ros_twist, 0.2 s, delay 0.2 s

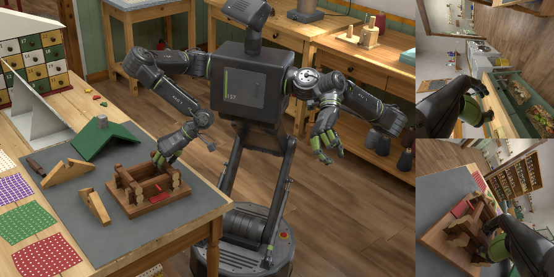R 423 -168 103, -10 -39 -92, 86 -50 12, 20, tips 15 29 124, 24 64 126, 7 64 125, -10 43 56, -22 42 51. L 444 396 310, 35 61 -71, -86 50 0, 35, tips 15 -22 124, 24 -72 126, 6 -72 125, -10 -40 66, -21 -39 59. Base. Camera 1560 492 1049, -77 -34 -54, -40 92 0

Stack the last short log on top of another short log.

right_twist: {linear: {x: 0.000, y: 0.000, z: 0.000}, angular: {x: 0.00, y: 0.00, z: 0.00}}
right_gripper: {position: 0.006}
right_thumb: {thumb_x: 0.000, thumb_y: 0.000, thumb_z: 0.000}
right_index: {index_x: 0.000, index_y: 0.000, index_z: 0.000}
right_middle: {middle_x: 0.000, middle_y: 0.000, middle_z: 0.000}
right_ring: {ring_x: 0.000, ring_y: 0.000, ring_z: 0.000}
right_little: {little_x: 0.000, little_y: 0.000, little_z: 0.000}
left_twist: {linear: {x: 0.000, y: 0.000, z: 0.000}, angular: {x: 0.00, y: 0.00, z: 0.00}}
left_gripper: {position: 0.035}
left_thumb: {thumb_x: 0.000, thumb_y: 0.000, thumb_z: 0.000}
left_index: {index_x: 0.000, index_y: 0.000, index_z: 0.000}
left_middle: {middle_x: 0.000, middle_y: 0.000, middle_z: 0.000}
left_ring: {ring_x: 0.000, ring_y: 0.000, ring_z: 0.000}
left_little: {little_x: 0.000, little_y: 0.000, little_z: 0.000}
cmd_vel: {linear: {x: 0.000, y: 0.000}, angular: {z: 0.00}}
